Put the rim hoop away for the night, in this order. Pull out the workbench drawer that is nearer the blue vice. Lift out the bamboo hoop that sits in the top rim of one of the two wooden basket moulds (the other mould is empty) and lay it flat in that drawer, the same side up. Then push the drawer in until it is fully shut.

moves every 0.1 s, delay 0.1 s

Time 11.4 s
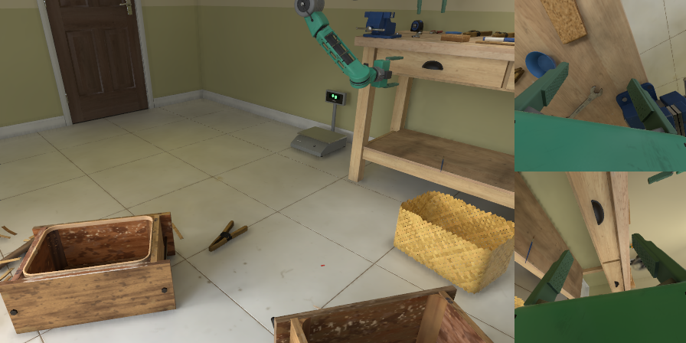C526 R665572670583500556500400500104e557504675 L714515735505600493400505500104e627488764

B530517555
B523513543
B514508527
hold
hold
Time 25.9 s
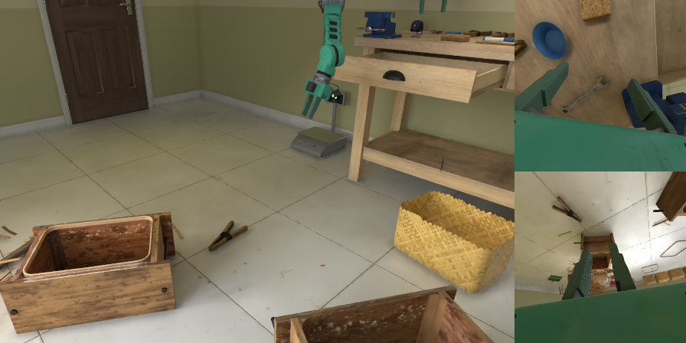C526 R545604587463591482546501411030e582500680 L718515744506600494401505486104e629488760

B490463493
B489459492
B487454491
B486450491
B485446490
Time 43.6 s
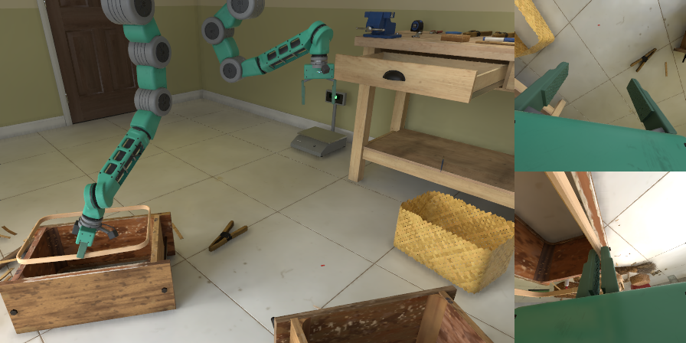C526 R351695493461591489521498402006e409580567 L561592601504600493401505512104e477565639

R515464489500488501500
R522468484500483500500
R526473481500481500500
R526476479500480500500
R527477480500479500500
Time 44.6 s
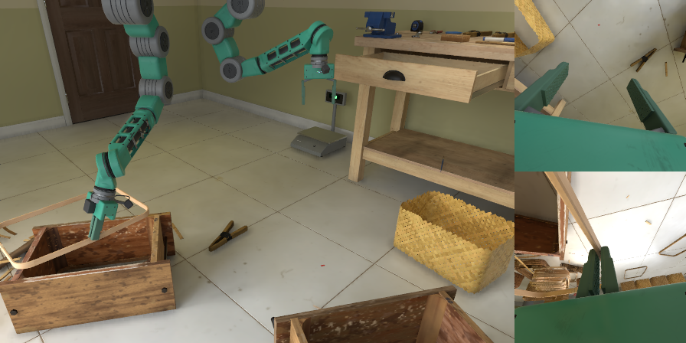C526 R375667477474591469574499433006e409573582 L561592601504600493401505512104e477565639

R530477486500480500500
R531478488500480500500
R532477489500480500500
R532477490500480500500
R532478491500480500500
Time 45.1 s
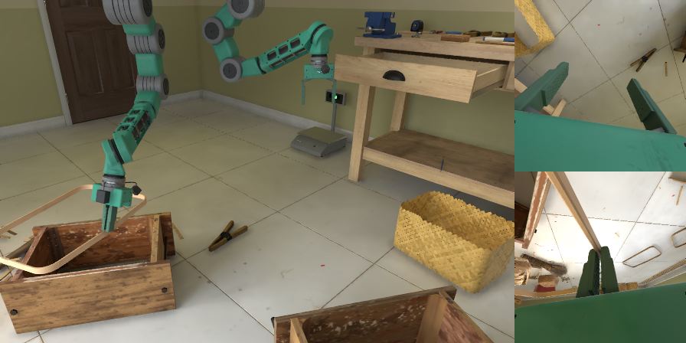C526 R392655470487591461593498464006e405571585 L561592601504600493401505512104e477565639

R533478493500480500500
R535478494500480500500
R536477495500480500500
R535478497501480500500
R535477499501480500500
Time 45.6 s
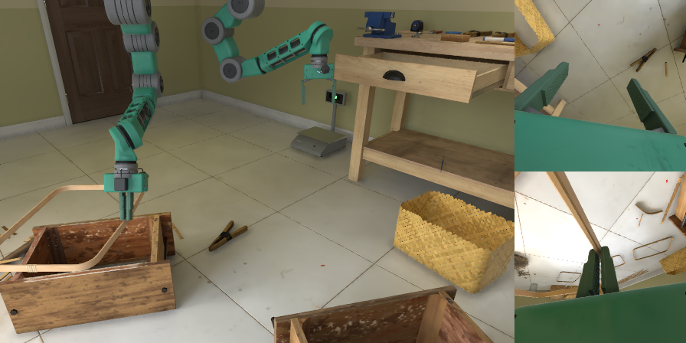C526 R409644467501591459600499499006e400570586 L561592601504600493401505512104e477565639

R535477500500479500500
R535477501500479500500
R534478503500480500500
R535477504500480500500
R535478507500480500500
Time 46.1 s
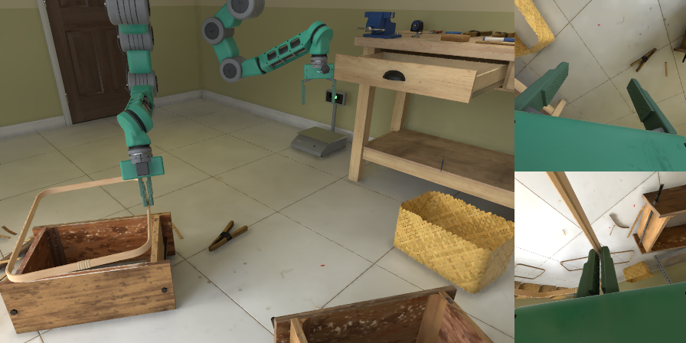C526 R427633468515591462594499535006e396569584 L561592601504600493401505512104e477565639

R535477508500480499500
R535478510501480500500
R535477510500480500500
R535477511500480500500
R534477513500480500500
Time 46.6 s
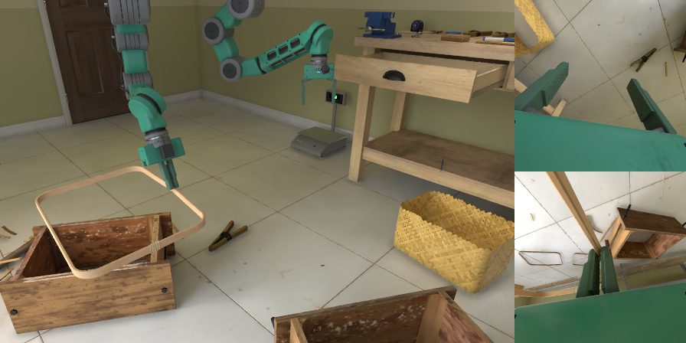C526 R445621473528591470576498565006e393569580 L561592601504600493401505512104e477565639

R534477516500479500500
R533477517500479500500
R532478518500480500500
R532477519500480500500
R531477520500480499500
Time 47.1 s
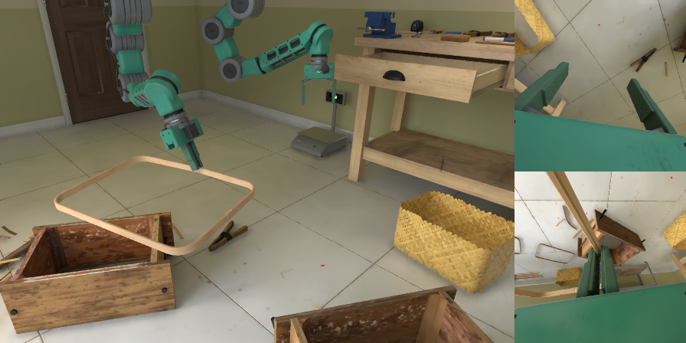C526 R462609482536591482547498588006e392569574 L561592601504600493401505512104e477565639

R530477522500480499500
R529478524500480500500
R528478525500480500500
R527477526500480500500
R526477527500480500500
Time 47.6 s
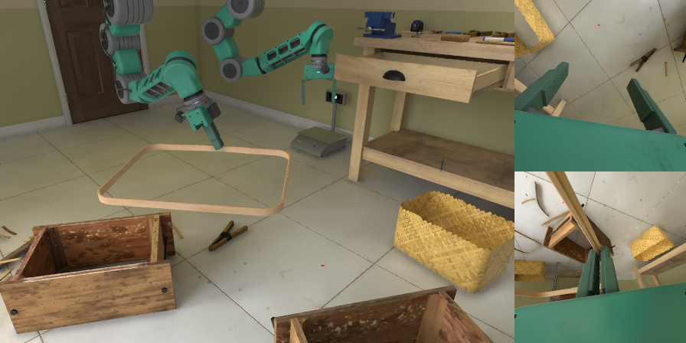C526 R477598494541591496513498599006e393568566 L561592601504600493401505512104e477565639

R525477528500480500500
R525478530500480499500e509499486
R524477531499480499500e511499486
R524477531499480499500
R523477531500480500500
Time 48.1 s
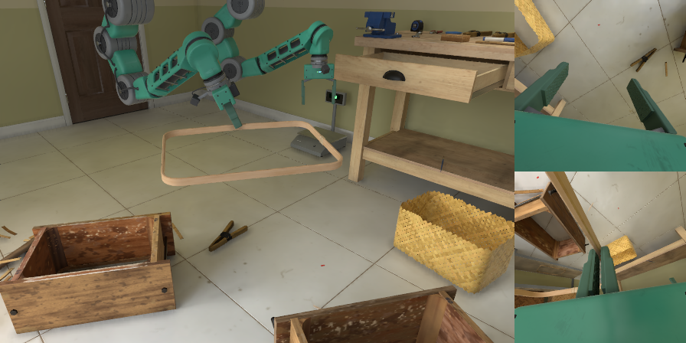C526 R490586509540591510477499597006e398567559 L561592601504600493401505512104e477565639

R522478530500480500500
R520480527500482499500
R517483522500485499500
R512488516500490500500
R508491511499493500500
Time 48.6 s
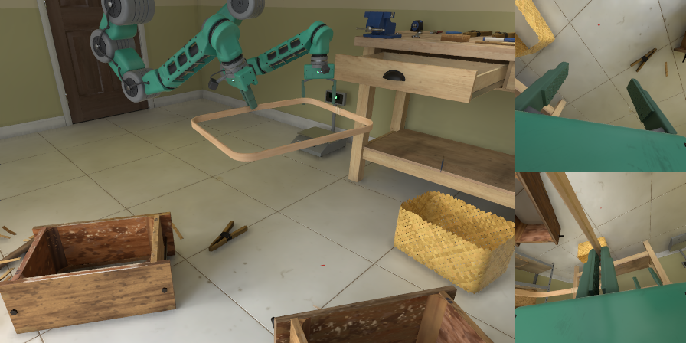C526 R500577522535591522448499585006e405563553 L561592601504600493401505512104e477565639

R504496506
hold
hold
hold
R500499499499500499500
R500495500e499498500 L500496500e500496500
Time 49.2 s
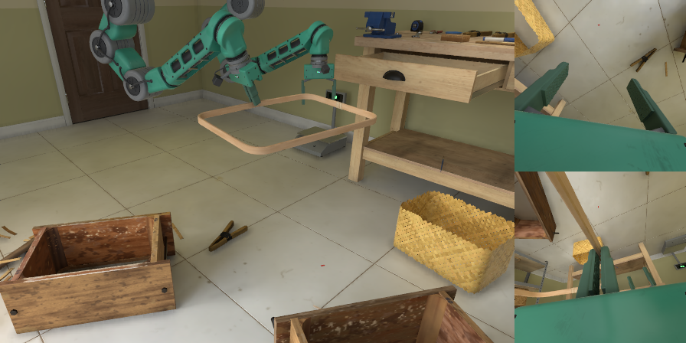C526 R501575525534591523445500583006e407562552 L561592601504600493401505512104e477565639

R500489500e500490500 L500489500e500488500
R500480500e501481500 L500480500e500481500
R500474499e501476499 L500475500e501477500
R500471499e502474499 L500471500e501474500
R500473500e501475499 L500473500e501474500
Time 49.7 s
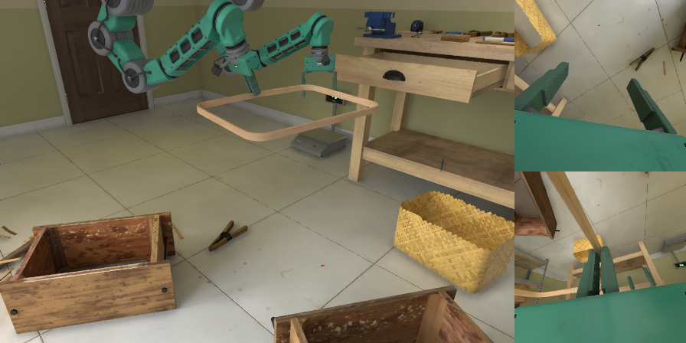C526 R501566525534591522444500583006e407555552 L561583601504600493401505512104e477558639

R500476500e500476500 L500476500e500476500
R500476500e500476500 L500477500e500476500
R500476500e500476500 L500476500e500476500
R500477500e500477500 L500477500e500477500
R500480500e500479500 L500480500e499479500
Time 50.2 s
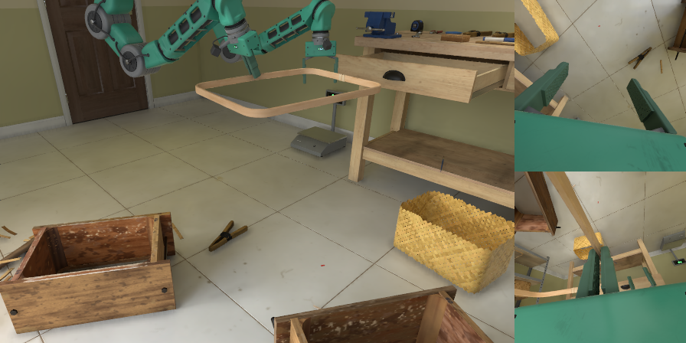C526 R501553525534591522445500583006e408542551 L561570601504600493401505512104e478545639

R500487500e499483501 L500487500e499483501
R500494500
hold
hold
hold
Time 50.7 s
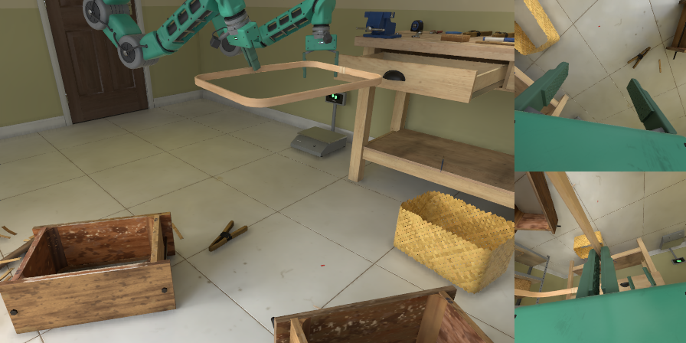C526 R501549525534591523445500583006e407536552 L561566601504600493401505512104e477539639

hold
hold
B501500502
B504499507
B508498513
B512498520
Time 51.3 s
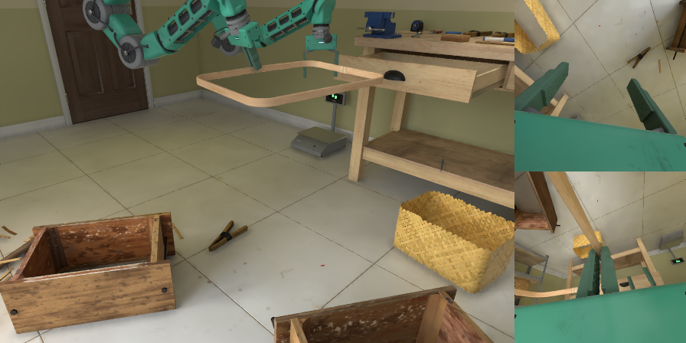C526 R503549525534591523443500582006e408536551 L561566602504600493401505510104e477539639

B516498527
B520497533
B523496538
B526496544
B529496549
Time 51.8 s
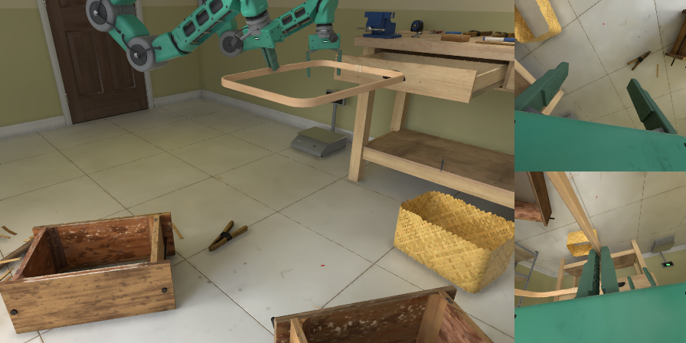C526 R516549523531591527434500575006e418536539 L565566607505600493400505498104e477539634

B532496555
B535495560
B538495564
B541495568
B543495571
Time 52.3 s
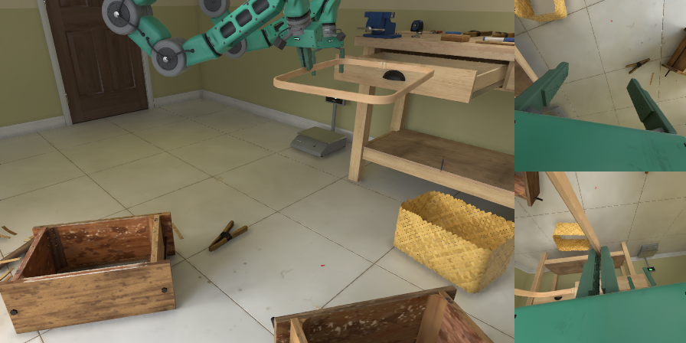C526 R542549525524591533419500559006e441536520 L571566617506600494403505476104e479539625

B545495574
B547495579
B547495580
B549494582
B549494582
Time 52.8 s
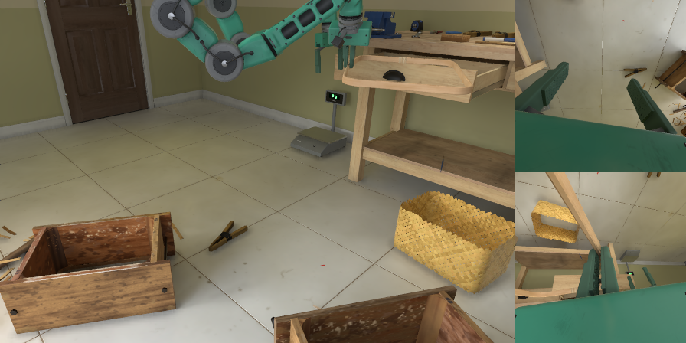C526 R574549537514591539405500533006e479536503 L575566633508600496414505449104e485539614

B550494585
B551495586
B551495585
B550495584
B549494582
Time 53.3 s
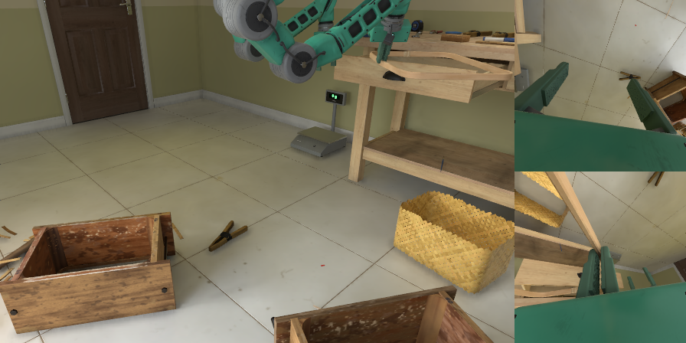C526 R604549559501591541400500501006e524536497 L575566651509600499435505425104e495539604

R499500500 B549494582
B547495579
B546495577
B544495574
B543495572
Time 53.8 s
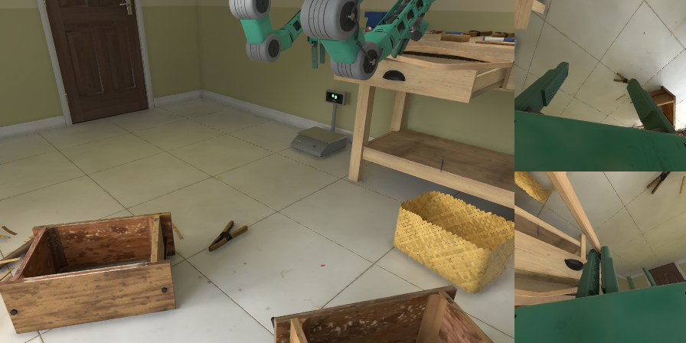C526 R624549588488591539404500471006e567536505 L568566667509600502460505408104e506539599

B540495567
B537495563
B534495558
B532496554
B529496549
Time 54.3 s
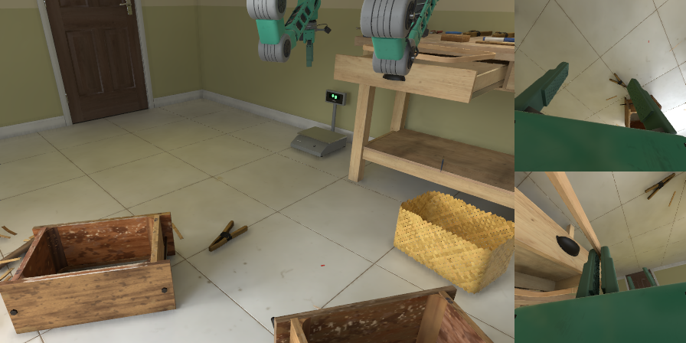C526 R633549615479591535414500449006e599536520 L560566678508600503483505402104e517539597

B525496543
B522496538
B519497532
B515498524
B511498519
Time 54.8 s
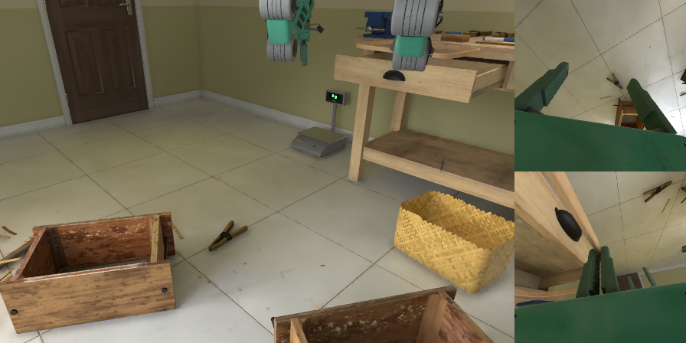C526 R635549631474591532422500437006e616536534 L554566683507600505498505400104e523539597

B507499512
B504499506
hold
hold
hold
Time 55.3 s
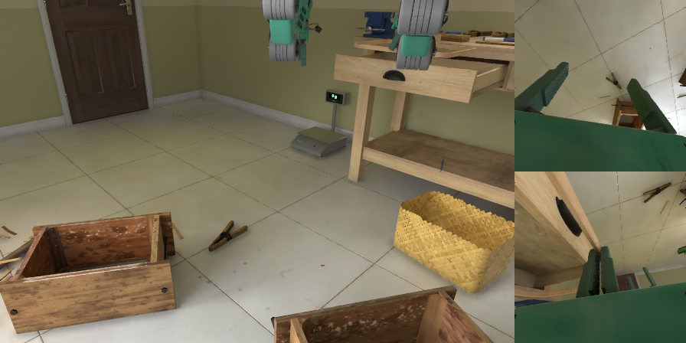C526 R636549635473591531424500435006e620536538 L553566684507600505501505400104e525539597

hold
hold
R504503504499500502500
R509506510496500504500
R516511518493500507500
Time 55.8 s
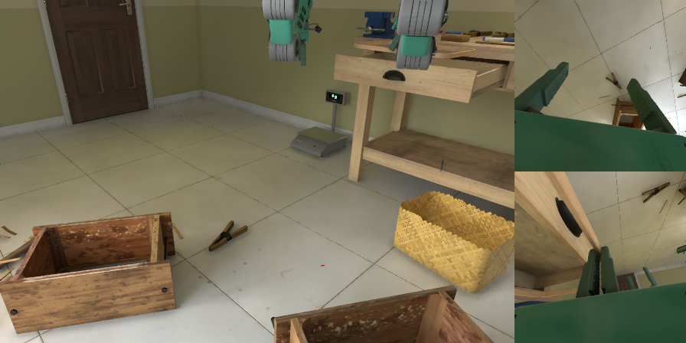C526 R636550636471591530424498435006e621536539 L552566684507600505501505400104e525539597

R522513525492500508500
R530513531493500507500
R536510536496500505500
R540508539
R541511538501501499500
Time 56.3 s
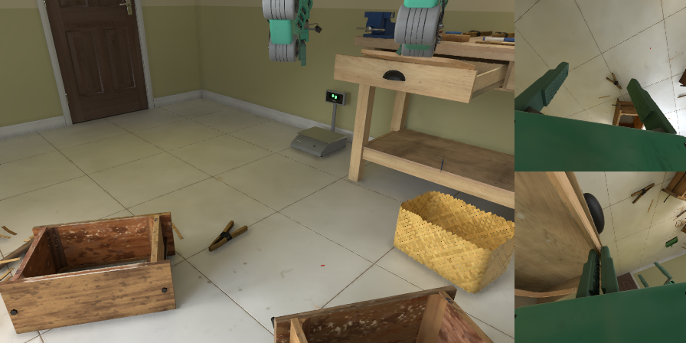C526 R650556650460590518427480435006e631529557 L553566684507600505501505400104e525539597

R534521531504501496500
R524533522506501494500
R514543513507501492500
R508545507507501492500
R504541504507500492500
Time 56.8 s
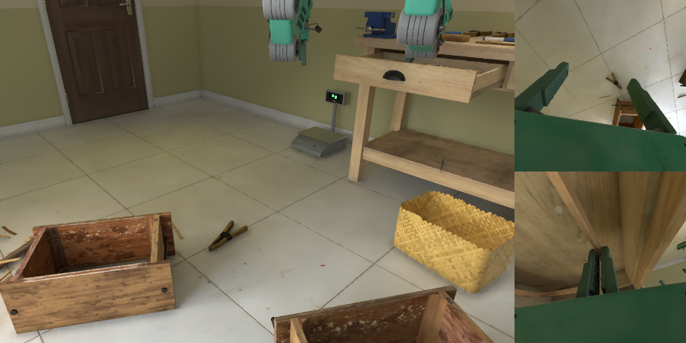C526 R663571663466591525425490435006e638532568 L553566684507600505501505400104e525539597

R503534503506500493500
R502524502
R501517501502500498500
R501512500
R500510500
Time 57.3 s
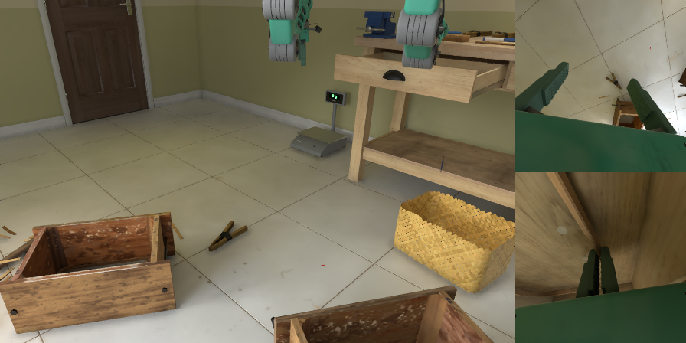C526 R664585664473591530425500434006e635539563 L553566684507600505501505400104e525539597

R499507500
hold
hold
R500500500
hold
hold
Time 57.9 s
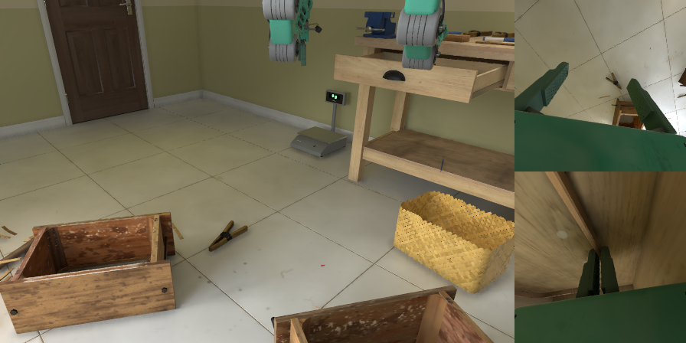C526 R664586664473591531425500434006e635540563 L553566684507600505501505400104e525539597

hold
R500500500500500500516
hold
hold
hold
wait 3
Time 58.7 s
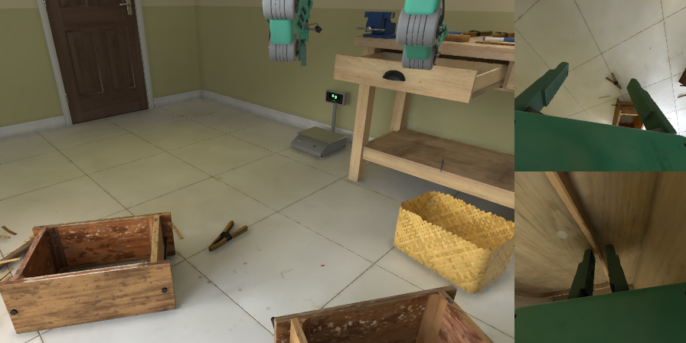C526 R664586664473591531425500434022e635540563 L553566684507600505501505400104e525539597

hold
R499492500
R499482499
R501468495501500497500
R504458489502501494500
R504450484503501491500
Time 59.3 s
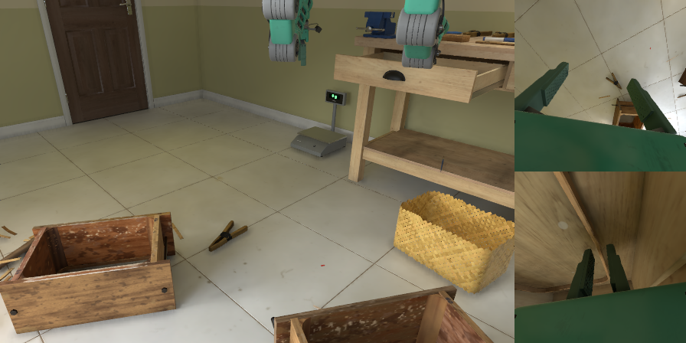C526 R664579663475592531425501434022e635538562 L553566684507600505501505400104e525539597

R503450479503500488496
R500457473504500485500
R497467468504500483491
R492483464504501482500
R489494464505501481494
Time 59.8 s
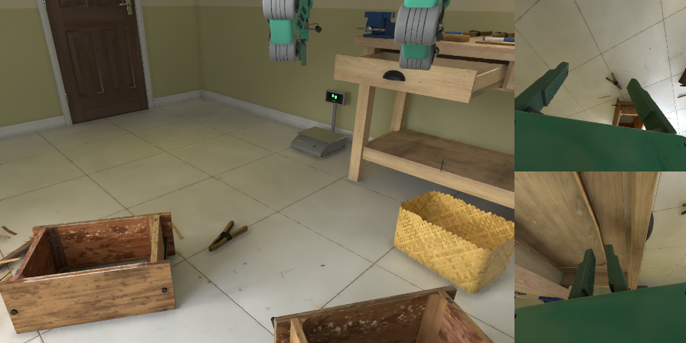C526 R665556651496592538427523436015e628539551 L553566685507600505501505400104e525539597

R487499464505501481500
R487499463505500480500
R488500464505500481500
R489502467505501481492
R491507474505501481500
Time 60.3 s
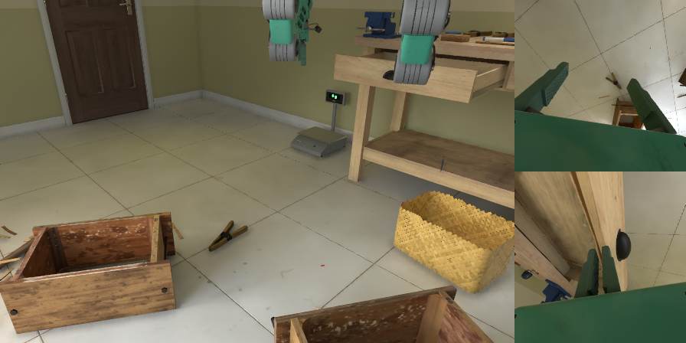C526 R659555633527584546439552440009e615545524 L552566684507600505501505400104e525539597

R495514481505501481500
R499522490505501481500
R502528496505501480500
R503531501506501480500
R503533502506500480500
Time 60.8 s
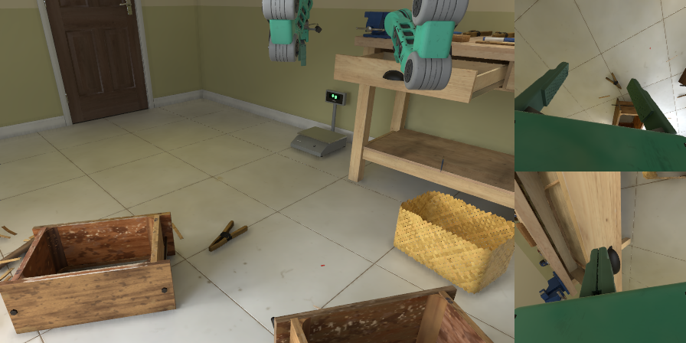C526 R657563624554566552460575447000e616543499 L553566684507600505501505400104e525539597

R503532502506500481500
R504529502505501482500
R505521504505501484500
R507514506504500487500
R509509508503500490500
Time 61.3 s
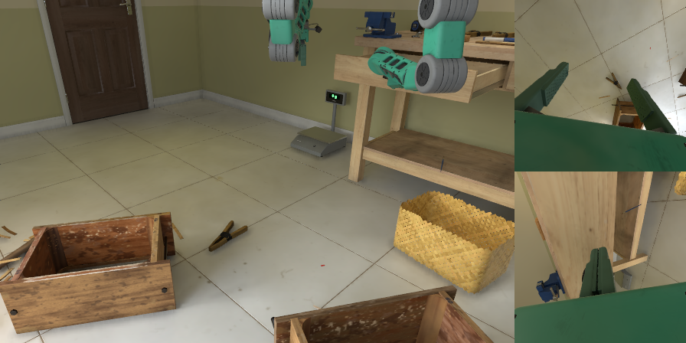C526 R659577625572541557486588455000e622544496 L553566684507600505501505400104e525539597

R511505509502500492500
R513502511502500492500
R514501512502500492500
R514500513502501492500
R515499514502501492500
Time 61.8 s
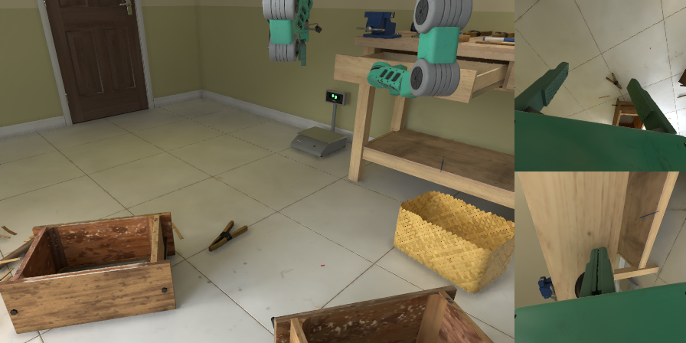C526 R664580630577526558500591459000e620547500 L553566684507600505501505400104e525539597

R517499516502500494500
R523500521502500496500
R532500530
R539500537
R544500541
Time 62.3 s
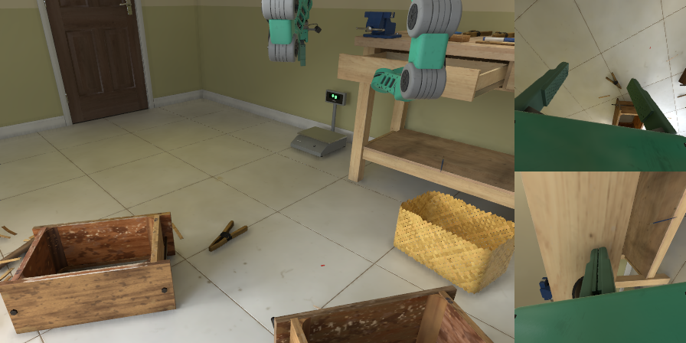C526 R674580639579517559509592462000e617551510 L552566684507600505501505400104e525539597

R544500542
R544500542
R544500541
R544500541
R544500541
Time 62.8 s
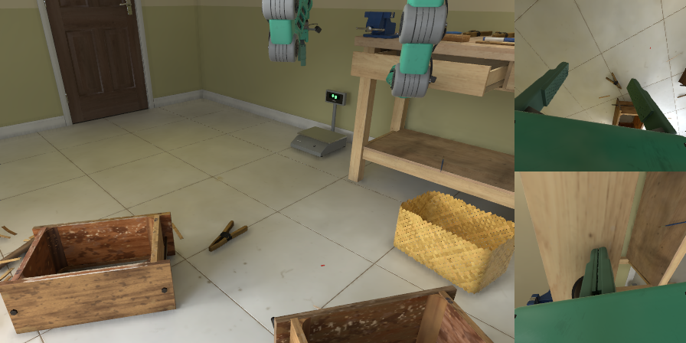C526 R695580659579517559508592462000e618555533 L552566684507600505501505400104e525539597

R543499541
R543499541
R543499541
R544499541
R542499539
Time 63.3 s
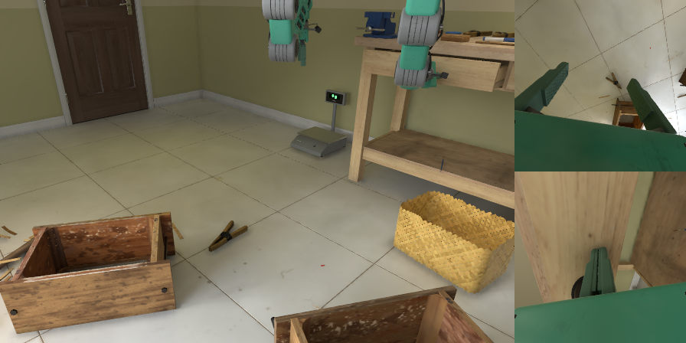C526 R717580679579517558508592462000e629551558 L552566684507600505501505400104e525539597

R538499536
R529499528
R520499519
R510499510
hold
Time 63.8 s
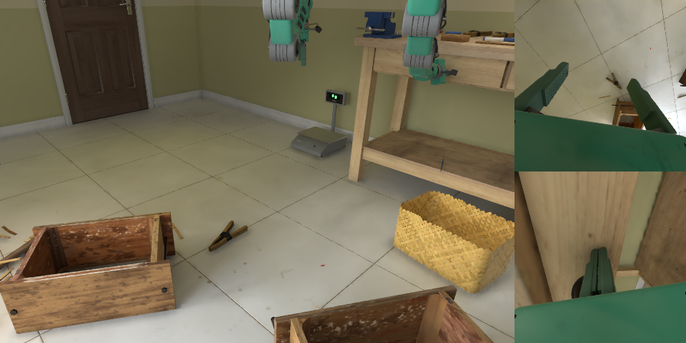C526 R734580695579517558508592462000e642540578 L553566684507600505501505400104e525539597

hold
hold
R502499502
R504499504
R506499505
R507499507
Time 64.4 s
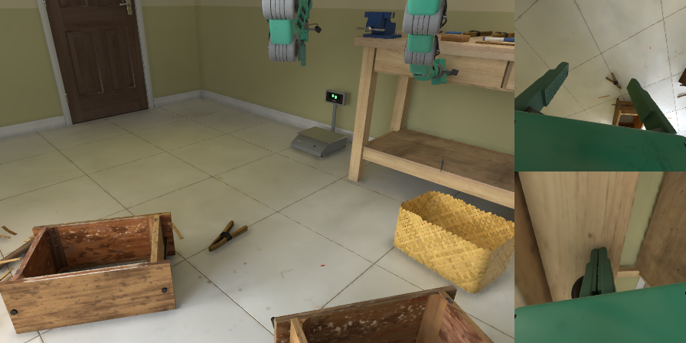C526 R735580696579517559508592462000e643539580 L552566684507600505501505400104e525539597

R507499507
R506499506
R506499506
R501499501
hold
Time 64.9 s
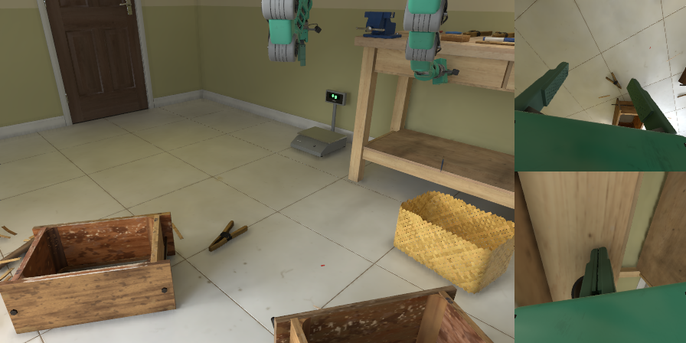C526 R736580697579517559508592462000e645536583 L552566684507600505501505400104e525539597

hold
hold
hold
hold
R492498493500500499510
R482498484500500499517
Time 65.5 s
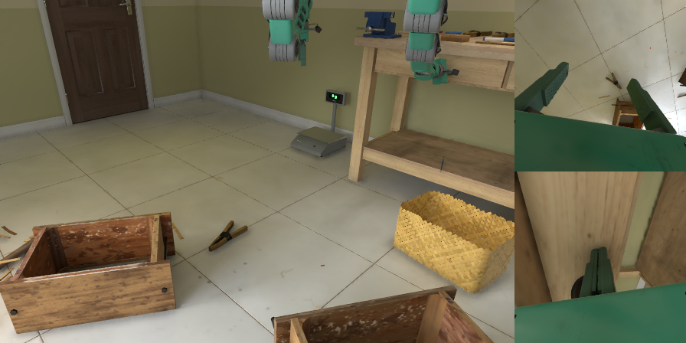C526 R736581697579517558508592462000e644537582 L552566684507600505501505400104e525539597

R473500476
R472499473500500500531
R476497477
R481495482500500500540
R483496485500500500535
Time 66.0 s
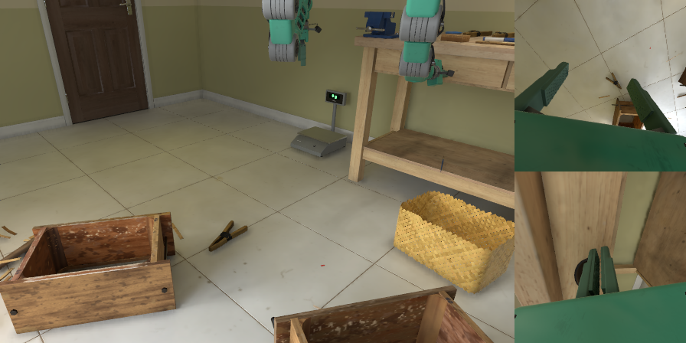C526 R725580687579517559508592462010e635547567 L552566684507600505501505400104e525539597

R484497485500500499540
R483498484
R483497484500500500533
R485497486
R487498488
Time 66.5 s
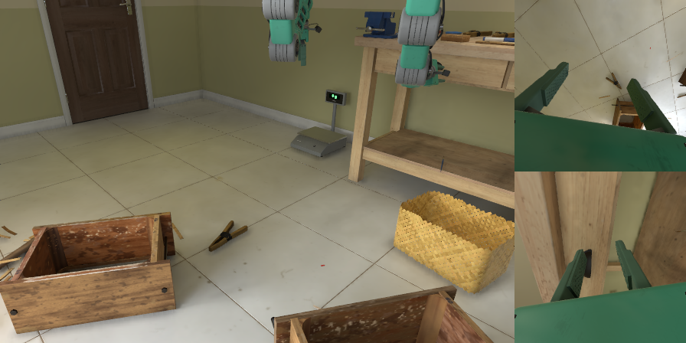C526 R716578679579517559509592461055e628552556 L553566684507600505501505400104e525539597

R492499493
R497499497
hold
hold
hold
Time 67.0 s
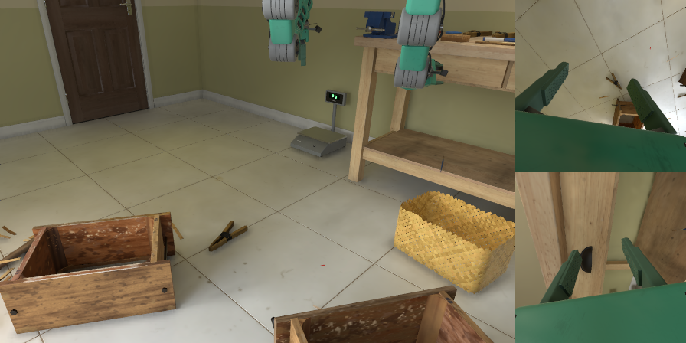C526 R713577675579517559509592462070e626553552 L553566684507600505501505400104e525539597

hold
hold
hold
hold
hold
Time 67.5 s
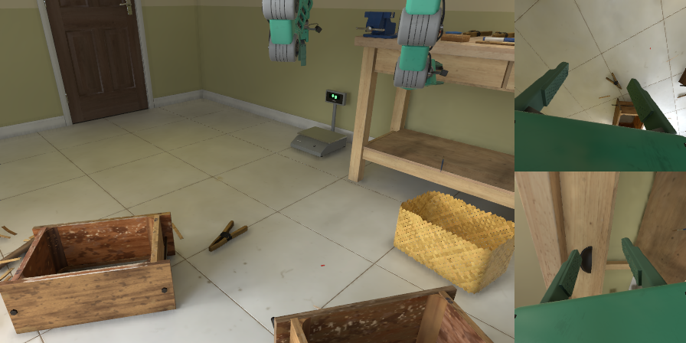C526 R713577675579517559509592462070e626553552 L553566684507600505501505400104e525539597

hold
hold
hold
hold
hold
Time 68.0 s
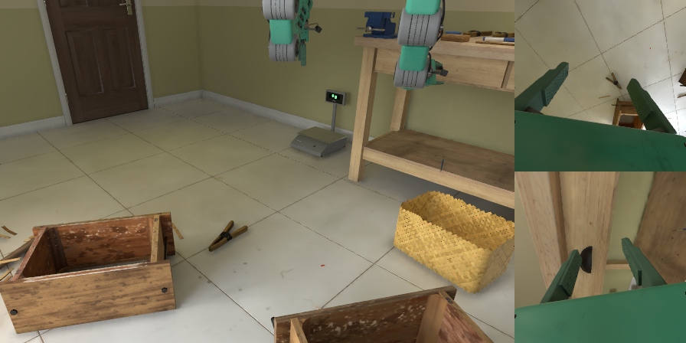C526 R713577675579517559509592462070e626553552 L553566684507600505501505400104e525539597

done
